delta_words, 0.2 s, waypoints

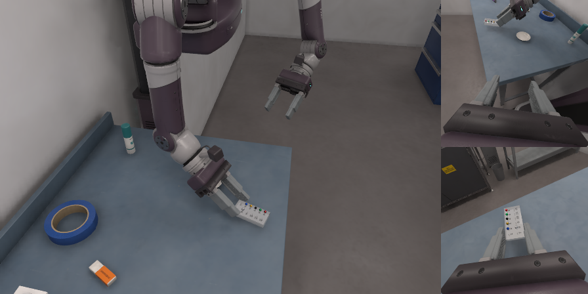R 37 581 505, 68 64 -36, -49 2 -87, 39. L 172 532 831, -50 60 -62, -78 0 63, 62. Camera 622, 0 63 78, 100 1 0

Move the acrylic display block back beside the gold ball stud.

R left 6 down 1 near 31 cw 14 close 10
